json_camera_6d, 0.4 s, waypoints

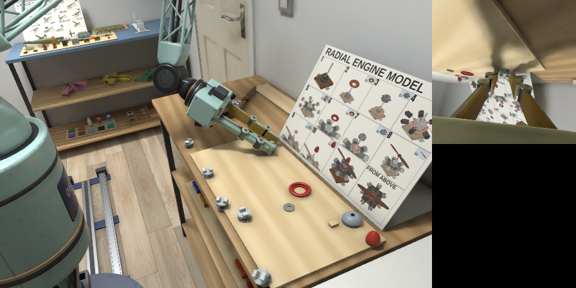R 150 -7 956, 83 55 -4, 39 -52 76, 36. Camera 1353, -9 -84 -53
{"arm": {"position": [0.150, -0.007, 0.956], "rotation": [-0.396, 0.649, 0.650, 0.388, -0.523, 0.759], "gripper": 0.036}}

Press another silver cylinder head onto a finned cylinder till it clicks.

{"arm": {"position": [0.150, -0.007, 0.956], "rotation": [-0.396, 0.648, 0.650, 0.388, -0.523, 0.759], "gripper": 0.026}}
